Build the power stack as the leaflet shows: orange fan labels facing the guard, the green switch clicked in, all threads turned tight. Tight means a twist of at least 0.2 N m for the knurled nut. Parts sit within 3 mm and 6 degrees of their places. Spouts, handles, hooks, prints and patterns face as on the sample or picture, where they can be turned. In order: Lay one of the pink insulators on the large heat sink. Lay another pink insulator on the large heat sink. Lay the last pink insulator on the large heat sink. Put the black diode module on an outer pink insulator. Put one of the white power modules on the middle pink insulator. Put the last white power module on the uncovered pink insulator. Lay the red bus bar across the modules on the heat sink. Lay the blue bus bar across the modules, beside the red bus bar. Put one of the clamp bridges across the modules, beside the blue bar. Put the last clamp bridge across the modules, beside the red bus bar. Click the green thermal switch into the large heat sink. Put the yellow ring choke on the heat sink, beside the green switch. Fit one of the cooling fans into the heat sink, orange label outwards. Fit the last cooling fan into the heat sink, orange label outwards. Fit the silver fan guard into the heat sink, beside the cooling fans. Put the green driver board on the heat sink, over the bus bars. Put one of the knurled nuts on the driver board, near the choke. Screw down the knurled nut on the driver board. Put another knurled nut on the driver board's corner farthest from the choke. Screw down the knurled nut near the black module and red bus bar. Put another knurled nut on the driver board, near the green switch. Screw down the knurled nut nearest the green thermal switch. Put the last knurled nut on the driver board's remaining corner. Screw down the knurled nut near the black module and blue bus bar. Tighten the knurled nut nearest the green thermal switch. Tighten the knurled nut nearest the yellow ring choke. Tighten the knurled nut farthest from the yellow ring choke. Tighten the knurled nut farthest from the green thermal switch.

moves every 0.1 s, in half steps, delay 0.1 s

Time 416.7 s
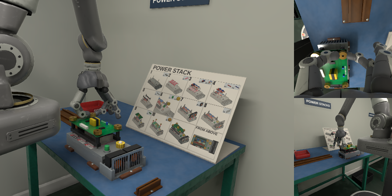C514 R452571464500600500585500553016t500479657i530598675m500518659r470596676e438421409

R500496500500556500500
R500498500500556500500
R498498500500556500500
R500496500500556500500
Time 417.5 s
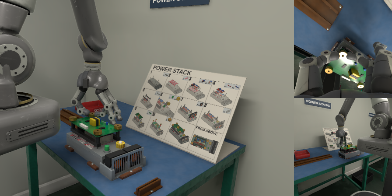C514 R452571464500600500598500478016t500479657i530598675m500519660r470595676e435421411

R500498500500500500500
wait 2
Rt500512494m500480489
Rt500503499m500494498
Rt500499500m500501500
Rt500498500m500501500
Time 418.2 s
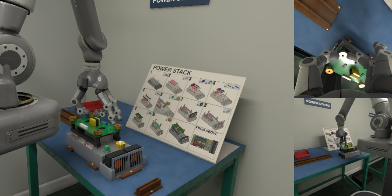C514 R452571464500600500598500478020t500477658i530598675m500521661r470595676e435421411

Rt500497499m500502499
Rt500496499i500503498m500504499r500504498
Rt500496499i500514491m500504499r500516492
Rt500498500i500516490m500503500r500517491
Ri500516489r500516490
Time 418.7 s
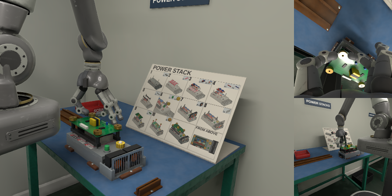C514 R452571464500600500598500478028t500473657i530609669m500525660r470607670e435421411

Ri500514490r500514490
Ri500511492r500512490
Rr500509493
Ri500502498
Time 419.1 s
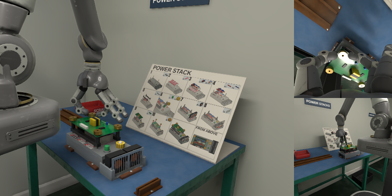C514 R452571464500600500598500478029t500473657i530623659m500525660r470621661e435421411

Ri500502498r500505496
Ri500503497
Rr500502498
hold
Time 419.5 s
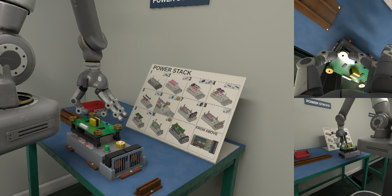C514 R452571464500600500598500478029t500473657i530622659m500525660r470625657e435421411

Ri500504496
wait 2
R500500500500456500500
R500502500500414500500
R500502500500402500500
R500500500500402500500
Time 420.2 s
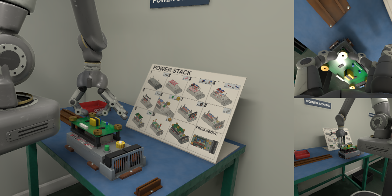C514 R452571465500600500598500521029t500473657i530622659m500525660r470625657e437421410

R500498500500400500500
R500500500500400500500e520502490
R500500500500402500500
R500500498500402500500
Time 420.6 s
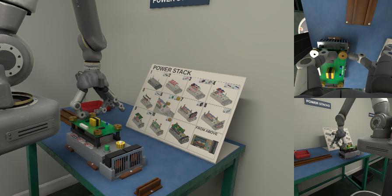C514 R452571465500600500555500583029t500473657i530622659m500525660r470625657e440422408

R500500500500402500500
R500500500500400500500
R500500500500400500500
R500500500500402500500t500504500i500503497m500496500
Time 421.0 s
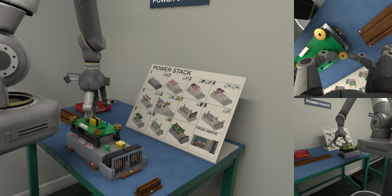C514 R452571464500600500480500598029t500473657i530622659m500525660r470625657e444422407

R500500500500402500500t500507500m500493500e530508489
R502500500500408500500t500505498i500501499m500492497r500497502
R502500500500444500500t500511494i500499501m500482490r500493506
Rt500518490i500495504m500472481r500493506
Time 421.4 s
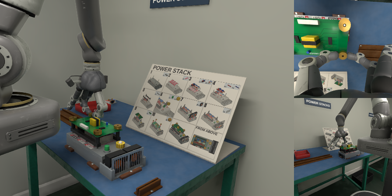C514 R452571464500600500421500562020t500477657i530621661m500521660r470623658e449424404

Rt500519490i500493506m500470480r500492506
R500498500500500500500i500491506m500471482r500492506
Rt500515493i500492506m500476487r500492506
R500498500500504500500t500512494i500492505m500480490r500492505
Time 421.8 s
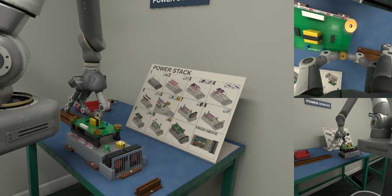C514 R452572464501600500419500559017t500479656i530612667m500519658r470614666e449424404

R500498500500526502500t500510495i500492505m500482491r500492505
R500500500500546502500i500495503r500492505
R500500500500554500500t500512494i500495503m500480489r500492505
R500500500500556500500t500514493i500496502m500477487r500492504
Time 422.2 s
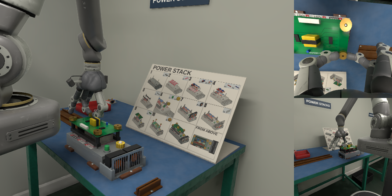C514 R452571464500600500436500577017t500479657i530605672m500519659r470604672e447423405

R500500500500556500500t500516491m500474484r500495502
R500500500500556500500t500518490i500498501m500471482r500497501
R500500500500556500500t500519489i500497501m500469479r500497501
R500498500500556500500r500497501
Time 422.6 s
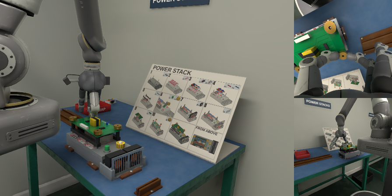C514 R452572464500600500475500597017t500479657i530601674m500519659r470597675e444422407

R500498500500554500500
R500500500500554500500i500497501
R500500500500556500500
R500498500500556500500
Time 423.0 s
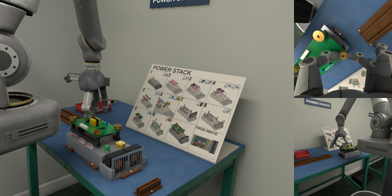C514 R452572464500600500518500598016t500479657i530597675m500519659r470595676e441422408

R500498500500554500500
R500498500500554500500
R500498500500556500500
R500500500500552500500
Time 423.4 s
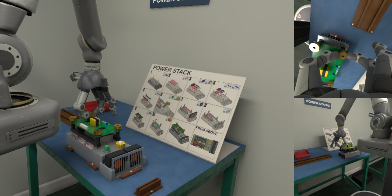C514 R452571464500600500558500581016t500479657i530595676m500519659r470595676e439422409

R500500500500530500500
R500498500500508500500
hold
R500498500500500500500
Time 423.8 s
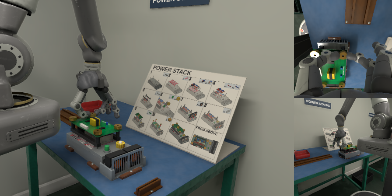C514 R452571465500600500573500569016t500479657i530595676m500519659r470595676e438422409

Rt500515492i500499500m500475486
Rt500505498m500491496
Rt500499500i500501500m500500501
Rt500498500i500501500m500501500
Rt500497499m500502499
Rt500497500m500503499
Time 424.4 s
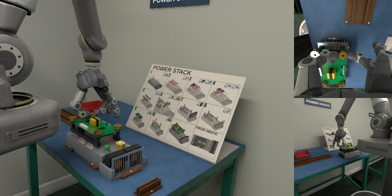C514 R452571465500600500573500569022t500476657i530596676m500522660r470595676e438421409

Rt500497499
Rt500498500
Ri500514492m500501500r500514493
Rt500499501i500519489r500517491
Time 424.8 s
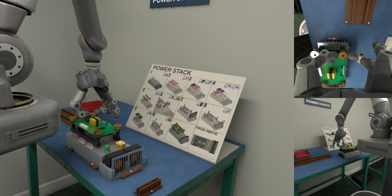C514 R452571465500600500573500569026t500474657i530598675m500524659r470597675e438421409

Ri500522486r500521488
Ri500516489m500501501r500517488
Ri500510492r500512490
Ri500506495r500505495
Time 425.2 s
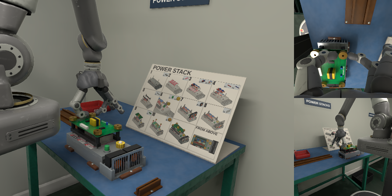C514 R452571465500600500573500569028t500473657i530621660m500525660r470619662e438421409

Rr500505496
Rt500504501i500502498m500496500r500506494
Rt500510501m500495500
Rt500506500m500495500
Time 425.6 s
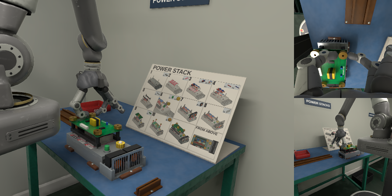C514 R452571465500600500573500569023t500476658i530624657m500522660r470620661e438421409

Rt500500499m500495500
R502500500t500505496i500497502m500487494r500503497
Rt500513491i500493506m500475484r500500499
Rt500520487i500492506m500468477r500497503
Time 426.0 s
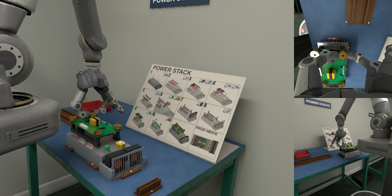C514 R452571465500600500573500569018t500478657i530621659m500519660r470618663e438422409

Ri500492506r500495504
Rt500521489i500492506m500468479r500495504
Rt500520489i500492505r500495504
Ri500492505r500495503
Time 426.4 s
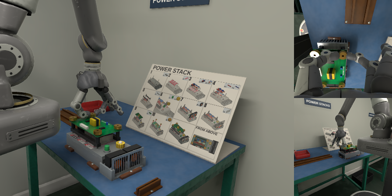C514 R452572465500600500573500569016t500479657i530612667m500519659r470612668e438422409

Ri500492505r500497502
Ri500492504r500498501
Ri500493504m500469479r500496503
Rt500519489i500493504r500496502
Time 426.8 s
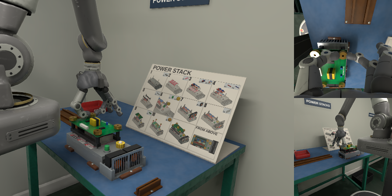C514 R452571465500600500573500569016t500479657i530602672m500519659r470608670e438422409

hold
Ri500494503m500469480r500501499
hold
hold
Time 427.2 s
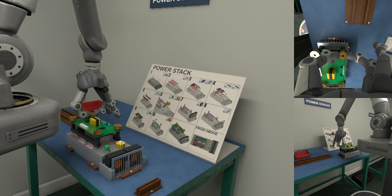C514 R452571465500600500573500569016t500479657i530596676m500519659r470602674e438422409

R500498500500512500500
R500498500500532500500
R500498500500546500500
R500498500500550500500
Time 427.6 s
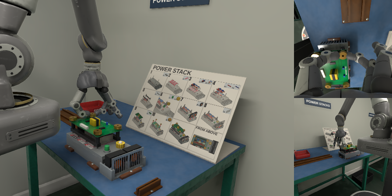C514 R452571465500600500586500551016t500479657i530595676m500519659r470603674e437421410

R500498500500550500500
R500498500500550500500
R500498500500548500500e498498498
R500498500500548500500
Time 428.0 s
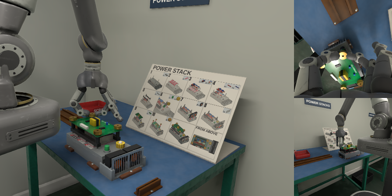C514 R452571465500600500599500515016t500479657i530595676m500519659r470603673e436421410

R500498500500550500500
R500498500500550498500
R500498500500538498500
R500498500500516500500
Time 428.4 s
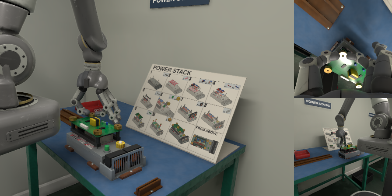C514 R452571465500600500598500479016t500479657i530595676m500519659r470603673e435421411

hold
R500498500500500500500
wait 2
Rt500510495m500483491r500503498
Rt500501500m500499500r500501500
Rt500498500m500501500
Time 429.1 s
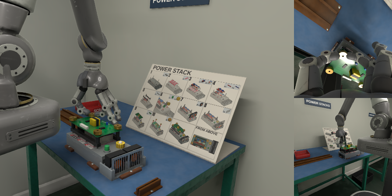C514 R452571465500600500598500478018t500478657i530595676m500520660r470602674e435421411

Rt500497500m500502500
Rt500496499m500502499
Ri500502499m500503499
Rt500497500i500504498r500501499
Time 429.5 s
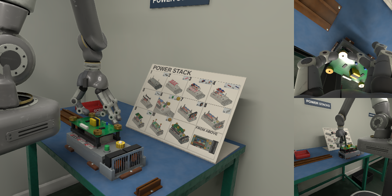C514 R452571465500600500598500478025t500475657i530595676m500523660r470603673e435421411

Rt500499500i500511495m500502500r500508495
Rt500499501i500519489r500514490
Ri500519488r500513491
Ri500516489
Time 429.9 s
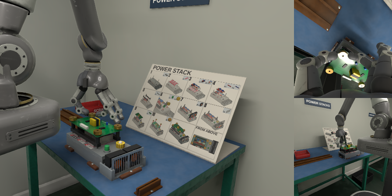C514 R452571465500600500598500478028t500473657i530612667m500524660r470613667e435421411

Ri500511492r500505496
Ri500507494r500505495
Rr500505496
Ri500502498r500509492
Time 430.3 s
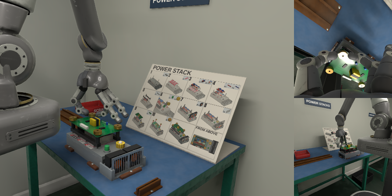C514 R452571465500600500598500478028t500473658i530623658m500524660r470617664e435421411

hold
Rr500505496
Rr500504496
Rr500502498
